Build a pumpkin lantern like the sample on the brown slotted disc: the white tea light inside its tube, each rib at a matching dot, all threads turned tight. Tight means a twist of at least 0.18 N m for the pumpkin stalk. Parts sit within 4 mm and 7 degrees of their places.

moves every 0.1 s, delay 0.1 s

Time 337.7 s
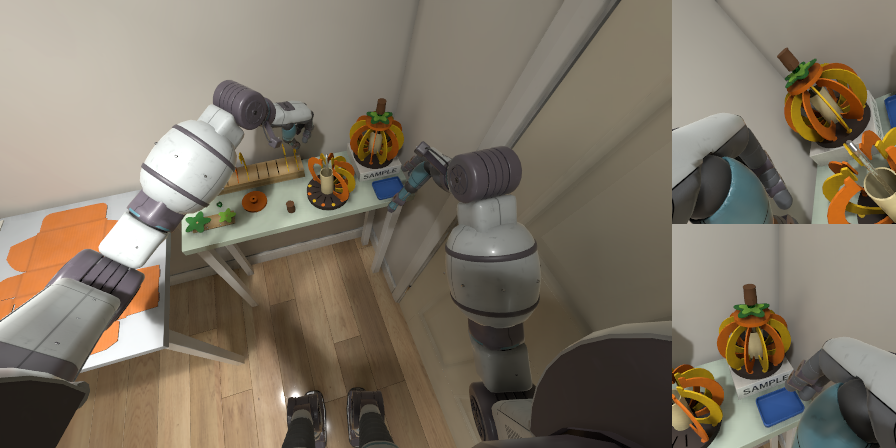C559 R546638356454588510541512590119t521486652i530630654m506630655e583656236 L475646407502598521427516434000t521457653i524427654m509446593e396623285

L462508521500522498500
L478514513500515499500
L490514507500508499500
L497510502
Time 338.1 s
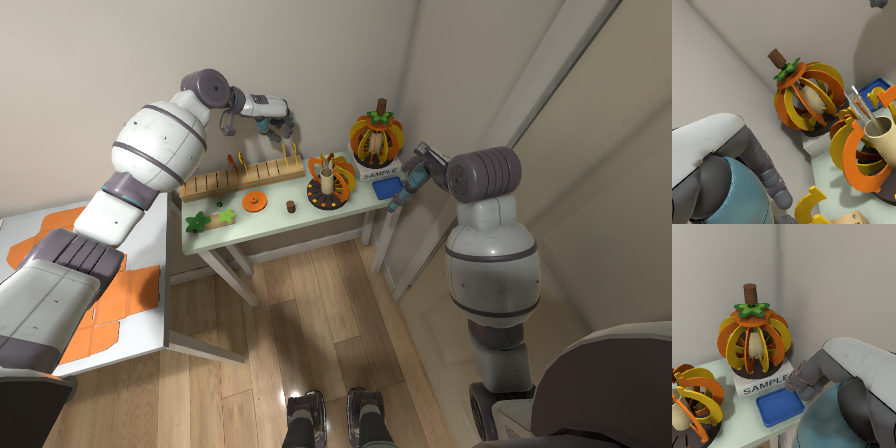C559 R546638356454588510541512590119t521486652i530630654m506630655e583656235 L463650414510598520412518456000t521457653i524427654m509446593e391614291

L498503501500501500500
hold
hold
hold
hold
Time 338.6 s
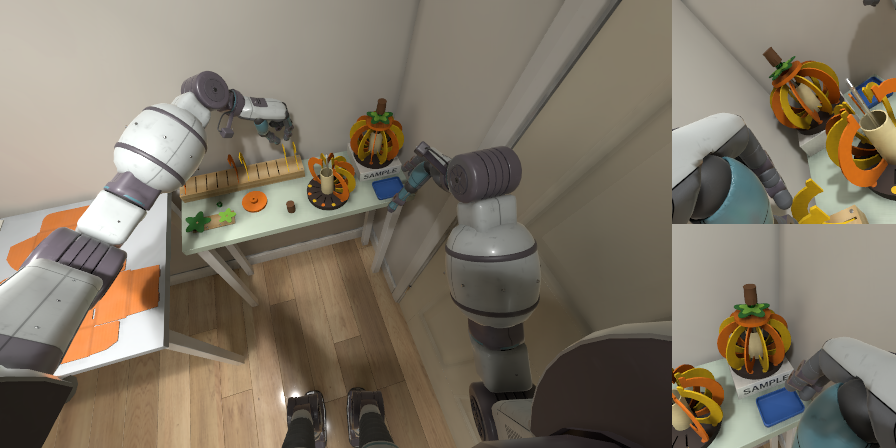C559 R546638356454588510541512590119t521486652i530630654m506630655e583656236 L462651414510598520411518458000t521457653i524427654m509446593e392614292

L500506500
L500511500499499501500
L500515499
L500513500
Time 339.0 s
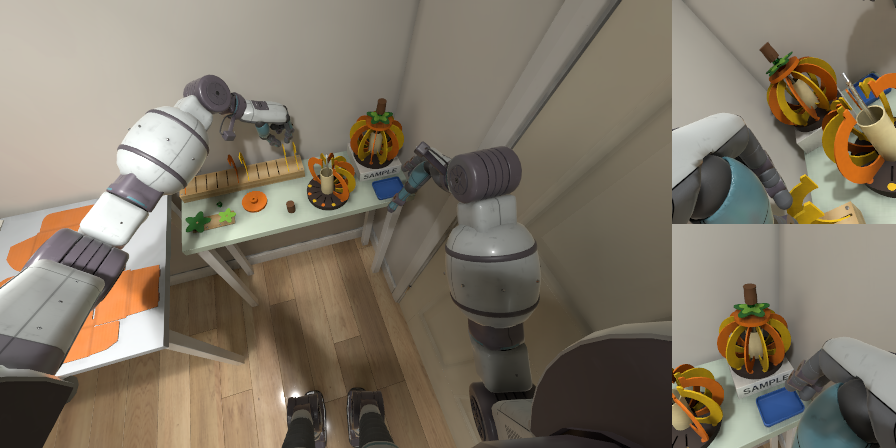C559 R546638356454588510541512590119t521486652i530630654m506630655e583656236 L462654414509598519411517457000t521457653i524427654m509446593e392615291

L499511500
L500506500
L500502500
hold
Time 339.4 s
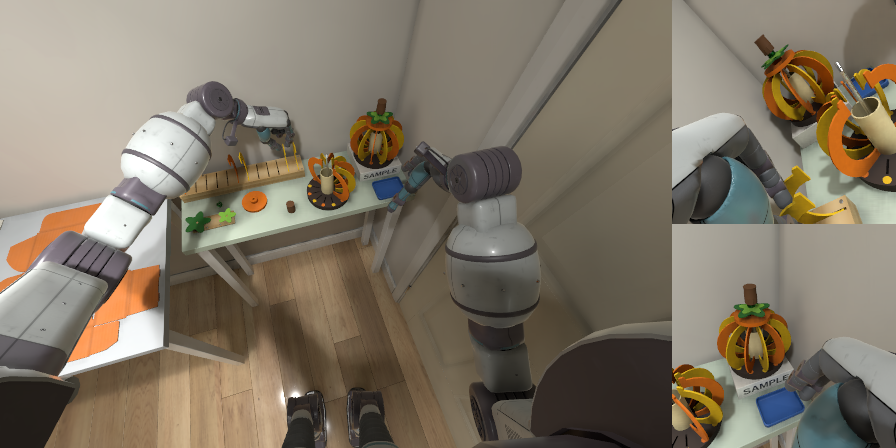C559 R546638356454588510541512590119t521486652i530630654m506630655e583656236 L462658414509598519411517457000t521457653i524427654m509446593e393616291

Lt500499500
Lt500496501i500503501
hold
Lt500495500i500504500
Lt501494500i501506500
